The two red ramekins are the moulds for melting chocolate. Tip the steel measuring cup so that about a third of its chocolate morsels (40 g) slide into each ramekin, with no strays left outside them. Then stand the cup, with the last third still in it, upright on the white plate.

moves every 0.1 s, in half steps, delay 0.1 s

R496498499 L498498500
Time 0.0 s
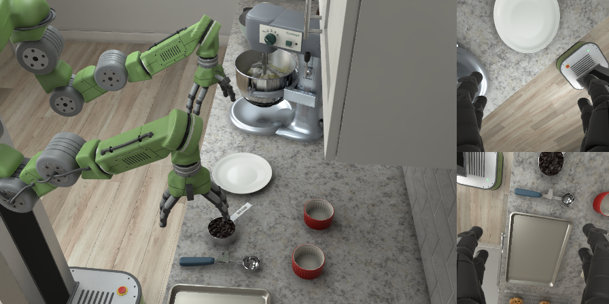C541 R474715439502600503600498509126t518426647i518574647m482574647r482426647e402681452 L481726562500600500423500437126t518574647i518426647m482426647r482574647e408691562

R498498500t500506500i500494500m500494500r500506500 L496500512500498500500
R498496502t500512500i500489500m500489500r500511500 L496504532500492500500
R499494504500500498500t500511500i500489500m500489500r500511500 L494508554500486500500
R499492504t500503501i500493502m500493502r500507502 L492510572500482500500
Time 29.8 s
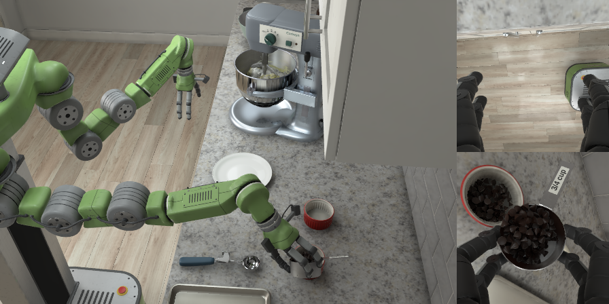C541 R540762434552581474556444439072t519456646i518544646m482535646r482463646e431726456 L455779637503600501478502402126t518574647i518426647m482426647r482574647e398745591

hold
hold
R492496499504506501500
R486498500508512501500
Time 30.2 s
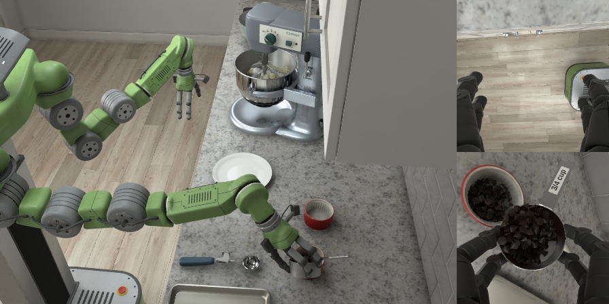C541 R540762434553581474556444439072t519456646i518544646m482535646r482463646e430726456 L455779637503600501478502402126t518574647i518426647m482426647r482574647e398745591

R482498499512518500500
R478502501514522500500
R480496501518528499500
R483496508521530497500
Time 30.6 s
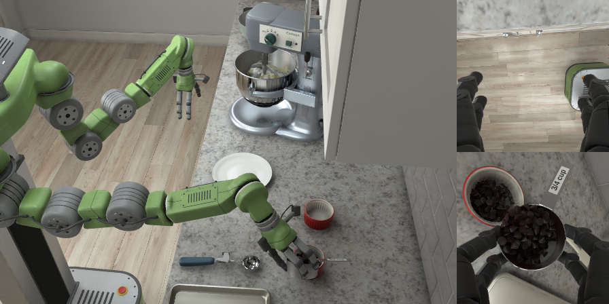C541 R537763434549583475547450427072t519456646i518544646m482535646r482463646e430725456 L455779637503600501478502402126t518574647i518426647m482426647r482574647e398745591

R492486527519526493500
R502482555518518490500
R511478578510504489500
R516482589499492490500
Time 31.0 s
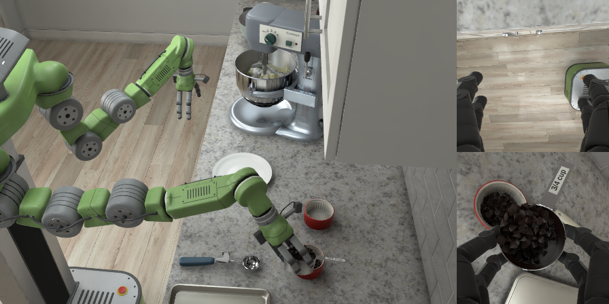C541 R537760442549584478532459415072t519456646i518544646m482535646r482463646e430723460 L455779637503600501478502402126t518574647i518426647m482426647r482574647e398745591

R517490591491478491500
R520494588487470490500
R519498577485468490500
R519498567483468492500
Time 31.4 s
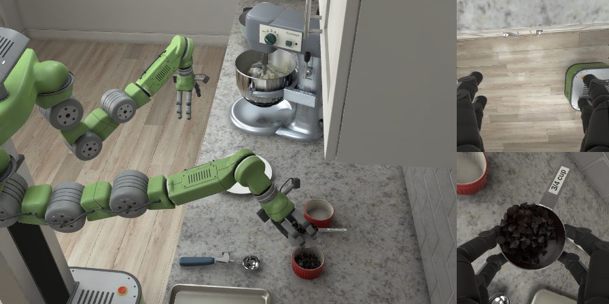C541 R542759461558579481542452423072t519456646i518544646m482535646r482463646e430727469 L455779638503600501478502402126t518574647i518426647m482426647r482574647e398745591

R518502557481468493500
R517502549479468491500
R516504541479468491500
R515504534481470493500
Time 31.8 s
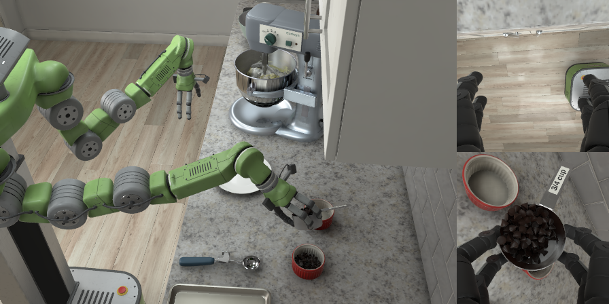C541 R546759473566574484554439442072t519456646i518544646m482535646r482463646e429730473 L455779637503600501478502402126t518574647i518426647m482426647r482574647e398745591

R513502524483474494500
R510504516485476494500
R507504509487482494500
R503502505490488497500
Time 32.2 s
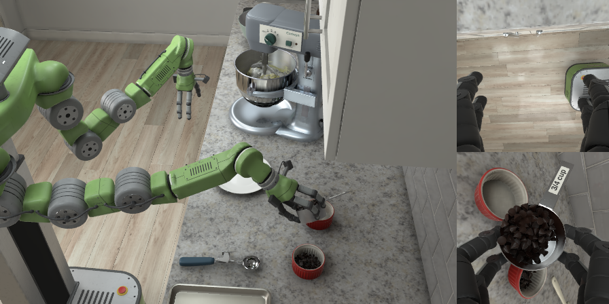C541 R550760478571569488561431461072t519456646i518544646m482535646r482463646e430731475 L455779637503600501478502402126t518574647i518426647m482426647r482574647e398745591

hold
hold
R496498497500498498500
hold
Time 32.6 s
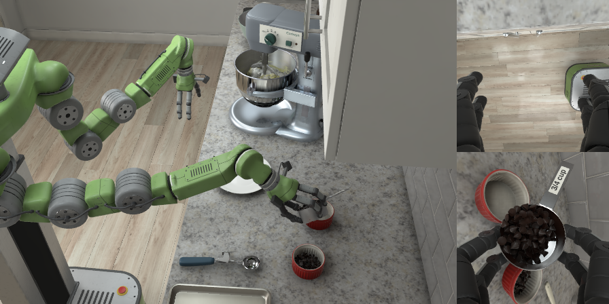C541 R551761479572568489561429465072t519456646i518544646m482535646r482463646e430732475 L455779637503600501478502402126t518574647i518426647m482426647r482574647e398745591

hold
hold
hold
hold
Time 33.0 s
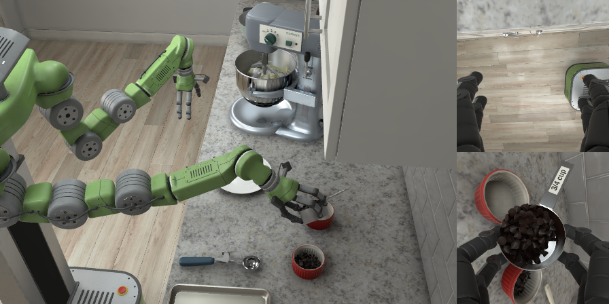C541 R551761479573568489561429466072t519456646i518544646m482535646r482463646e430732475 L455779637503600501478502402126t518574647i518426647m482426647r482574647e398745591

R492494497
hold
hold
hold
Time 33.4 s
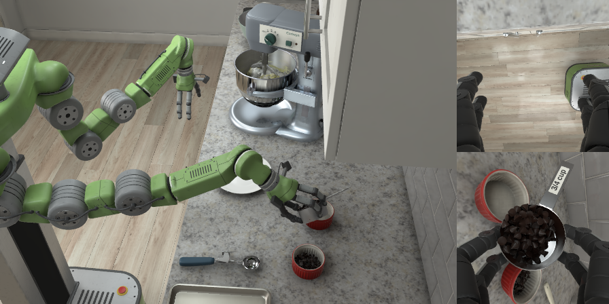C541 R551760478573568489561429466072t519456646i518544646m482535646r482463646e429733474 L455779637503600501478502402126t518574647i518426647m482426647r482574647e398745591

R496498499
hold
hold
hold
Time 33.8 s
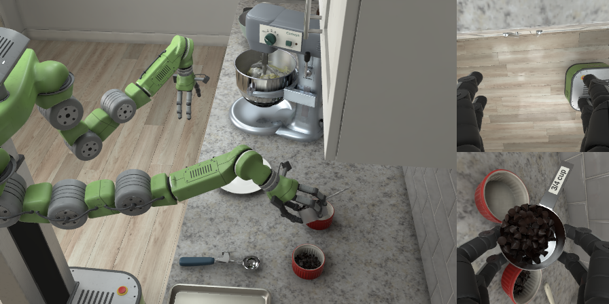C541 R551761479573568489561429466072t519456646i518544646m482535646r482463646e429732474 L455779637503600501478502402126t518574647i518426647m482426647r482574647e398745591

hold
hold
hold
hold
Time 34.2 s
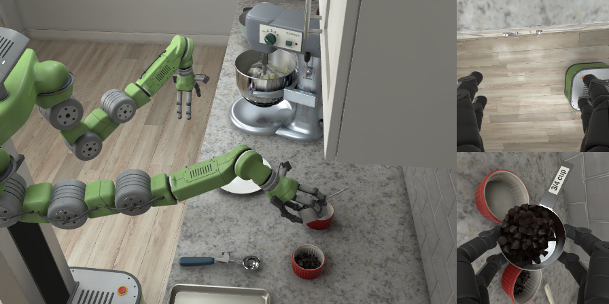C541 R551761479573568489561429466072t519456646i518544646m482535646r482463646e429732474 L455779637503600501478502402126t518574647i518426647m482426647r482574647e398745591

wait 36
R506502499494494497500
R518504501489488492500
R524504503484480488500
R521498507478476485500
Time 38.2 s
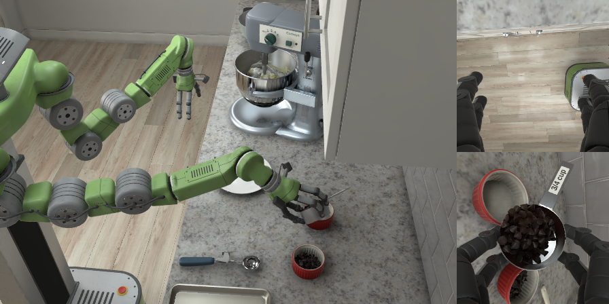C541 R554762479575565490561425473072t519456646i518544646m482535646r482463646e430731474 L455779637503600501478502402126t518574647i518426647m482426647r482574647e398745591

R521496509476474482500
R521494511476476481500
R519494511477478479500
R516492512477478479500
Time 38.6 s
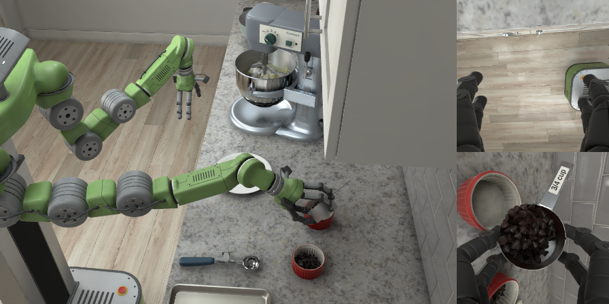C541 R559761481584554494554416496072t519456646i518544646m482535646r482463646e430736474 L455779637503600501478502402126t518574647i518426647m482426647r482574647e398745591

R513490510482482483500
R507492505486488488500
R502492502487490490500
R499492504487490492500
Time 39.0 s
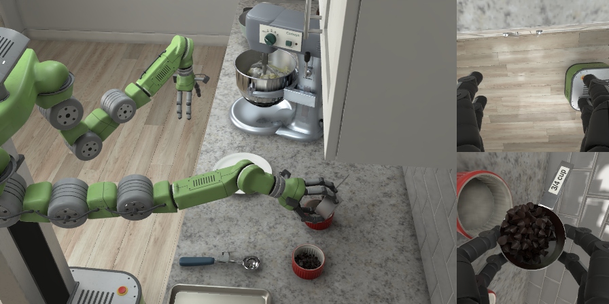C541 R563760484590544497544411513072t519456646i518544646m482535646r482463646e430738474 L455779637503600501478502402126t518574647i518426647m482426647r482574647e398745591

R499492504485490494500
R497492504482488495500
R497494504482488495500
R498496502482490495500
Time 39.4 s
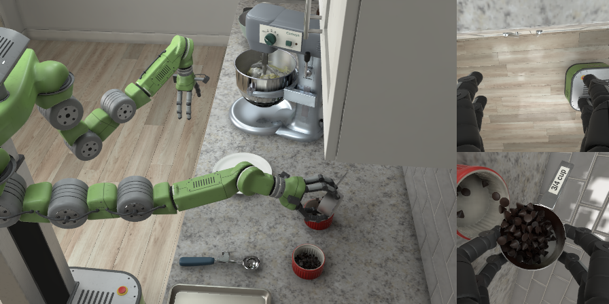C541 R564759485591541500539412527072t519456646i518544646m482535646r482463646e430739474 L455779637503600501478502402126t518574647i518426647m482426647r482574647e398745591

R497494504480490495500
R495498503478488497500
R495498503480488497500
R495498503480488495500
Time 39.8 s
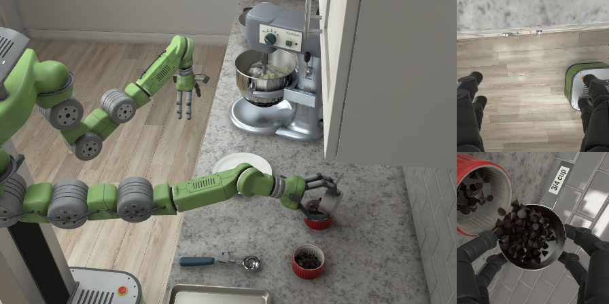C541 R564758486592538501534416543072t519456646i518544646m482535646r482463646e430739474 L455779637503600501478502402126t518574647i518426647m482426647r482574647e398745591

hold
R494498497498498500500
R495494493512506502500
R493496491524514503500
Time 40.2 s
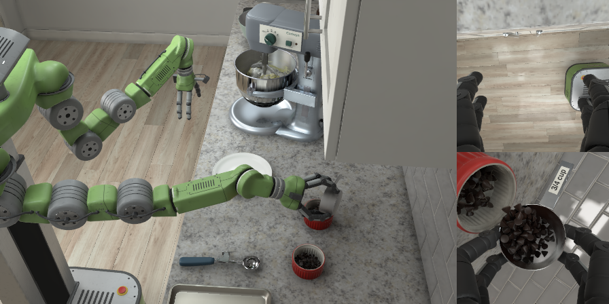C541 R565758487593537503531418549072t519456646i518544646m482535646r482463646e429740474 L455779637503600501478502402126t518574647i518426647m482426647r482574647e398745591

R491498491530518504500
R489498490531518506500
R488500488531518506500
R486502486529518508500
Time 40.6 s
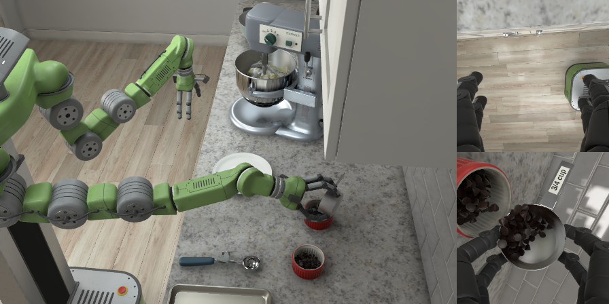C541 R564759485591541500539412527072t519456646i518544646m482535646r482463646e430739474 L455779637503600501478502402126t518574647i518426647m482426647r482574647e398745591

R484506484527518512500
R480504481524518514500
R480502481520518515500
R480504483514514514500
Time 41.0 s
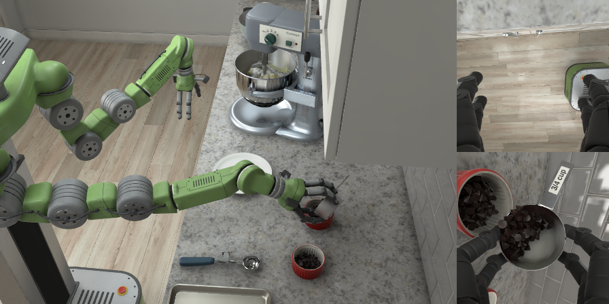C541 R561760482587549496549413505072t519456646i518544646m482535646r482463646e430736474 L455779637503600501478502402126t518574647i518426647m482426647r482574647e398745591

R487498490509508507500
hold
hold
hold
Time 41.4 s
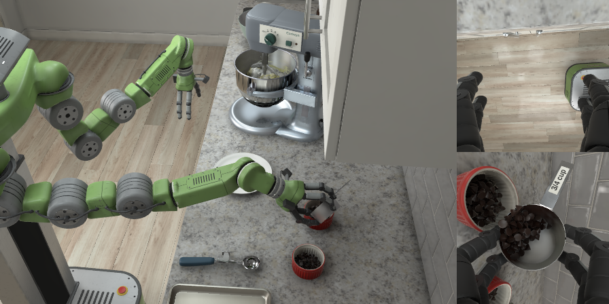C541 R560761480584553494553415497072t519456646i518544646m482535646r482463646e430735474 L455779637503600501478502402126t518574647i518426647m482426647r482574647e398745591

hold
hold
hold
R487496494505506505500
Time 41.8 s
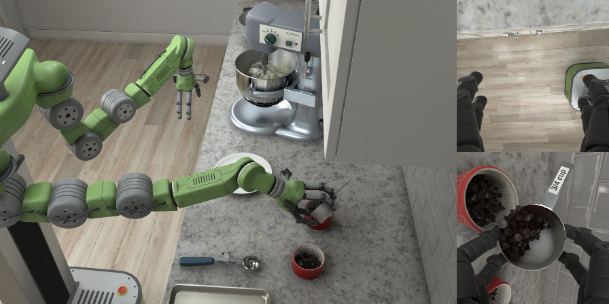C541 R560761480584553494553415497072t519456646i518544646m482535646r482463646e430735474 L455779637503600501478502402126t518574647i518426647m482426647r482574647e398745591

R479496489511512510500
R475496488516516512500
R473498488518518513500
R475498488518518513500
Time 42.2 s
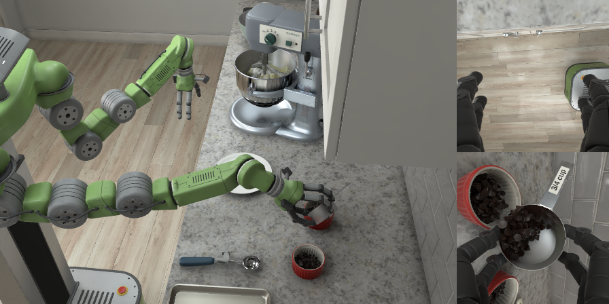C541 R557761479580559492558420486072t519456646i518544646m482535646r482463646e430733474 L455779637503600501478502402126t518574647i518426647m482426647r482574647e398745591

R479498489515516510500
R487496494507510505500
R490498497
hold
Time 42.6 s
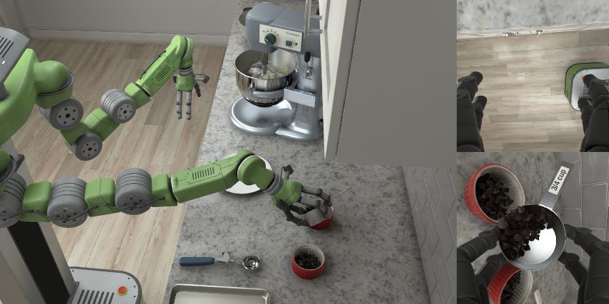C541 R554761477575565490561425474072t519456646i518544646m482535646r482463646e430730474 L455779637503600501478502402126t518574647i518426647m482426647r482574647e398745591

hold
hold
hold
R494498497502500500500
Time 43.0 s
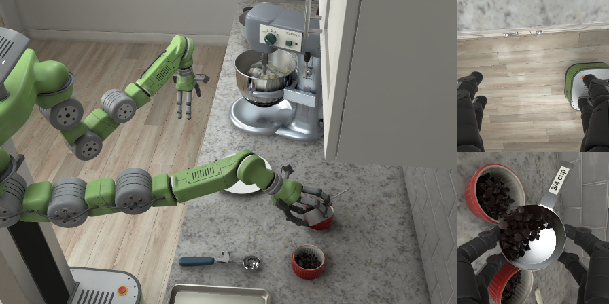C541 R554761477575565490561425474072t519456646i518544646m482535646r482463646e430730474 L455779637503600501478502402126t518574647i518426647m482426647r482574647e398745591

R488498496504504503500
R483496494508510503500
R477496493513516506500
R475496490517520508500
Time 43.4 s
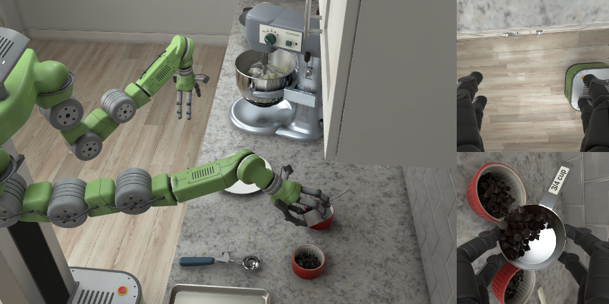C541 R553762477574567489561427469072t519456646i518544646m482535646r482463646e430731474 L455779637503600501478502402126t518574647i518426647m482426647r482574647e398745591

R475498490521524509500
R475498490521526509500
R475500492521528507500
R475500492521528507500
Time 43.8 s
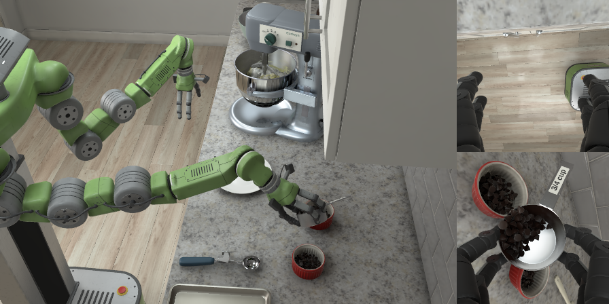C541 R548762475567573486558437449072t519456646i518544646m482535646r482463646e430727473 L455779637503600501478502402126t518574647i518426647m482426647r482574647e398745591

R475502494523528505500
R478498495524530503500
R480502497524528503500
R484498500524524503500
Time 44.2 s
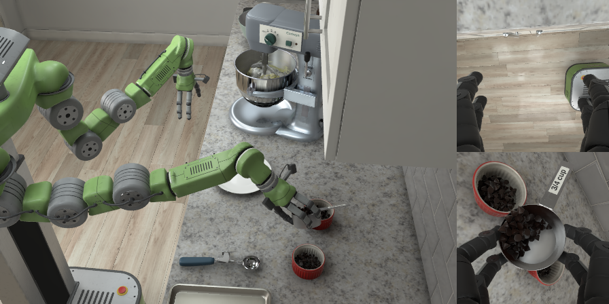C541 R544763474561578485548449428072t519456646i518544646m482535646r482463646e430725473 L455779637503600501478502402126t518574647i518426647m482426647r482574647e398745591

R489494505528518502500
R492492511533514499500
R487490520536510499500
R479490533536508499500
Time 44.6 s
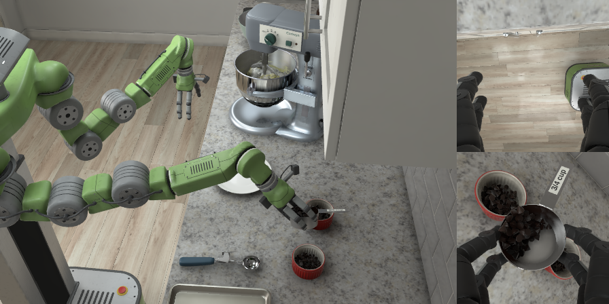C541 R543762476559580494538466414072t519456646i518544646m482535646r482463646e429723471 L455779637503600501478502402126t518574647i518426647m482426647r482574647e398745591

R469488550536506499500
R458492567535504499500
R448492582531502498500
R443494589524500499500
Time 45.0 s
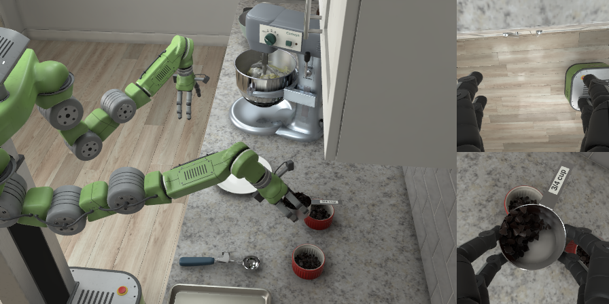C541 R537760488560579512534488407072t519456646i518544646m482535646r482463646e424731472 L455779637503600501478502402126t518574647i518426647m482426647r482574647e398745591

R439496590518498501500
R439500588512496502500
R439502588508494501500
R437506588506492501500
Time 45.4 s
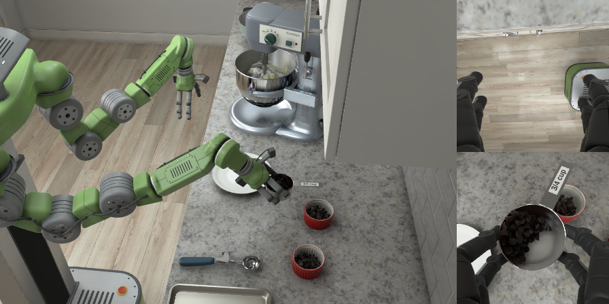C541 R525760507559578522535499406072t519456646i518544646m482535646r482463646e415738478 L455779637503600501478502402126t518574647i518426647m482426647r482574647e398745591

R437508588504492501500
R437512588502492500500
R437516586500492500500
R438524582500490500500
